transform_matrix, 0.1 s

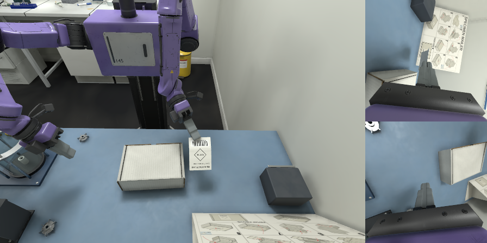R 554 -149 152, -2 42 -91, -5 91 42, 0. L 495 268 170, 77 45 -45, 50 2 87, 0. Base. Camera 876 211 655, -68 2 -73, 1 100 2
right matrix: -0.998 -0.055 -0.024 0.554 -0.060 0.905 0.421 -0.149 -0.001 0.422 -0.907 0.152; gripper: 0.000
left matrix: -0.398 0.497 0.771 0.495 0.893 0.016 0.451 0.268 0.212 0.868 -0.450 0.170; gripper: 0.000
base: 0.000 0.000 0.000

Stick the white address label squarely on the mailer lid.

left matrix: -0.406 0.497 0.767 0.498 0.889 0.020 0.457 0.194 0.212 0.868 -0.450 0.172
